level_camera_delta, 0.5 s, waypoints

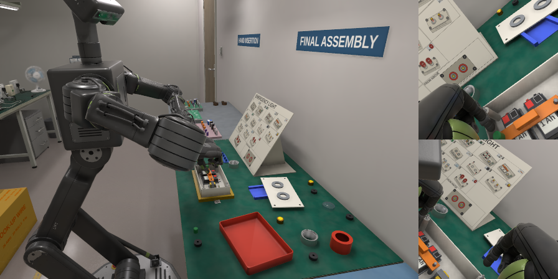R 5 438 831, 18 95 24, 81 -28 51, 13, tips 15 26 124, 15 66 125, 6 43 74, -10 40 66, -21 39 60. L -16 503 1006, 0 100 0, -98 0 -18, 4, tips 15 -32 125, 16 -59 126, 7 -43 74, -10 -40 66, -22 -39 59. Base. Camera 564, 0 37 93, 100 1 0

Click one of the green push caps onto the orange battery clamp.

R500500500500500500499t501500500i500500500m500500499r500500500l500500500 L500503499500500500496t500490500i500509500m500500500r500500500l500500499 B500500500
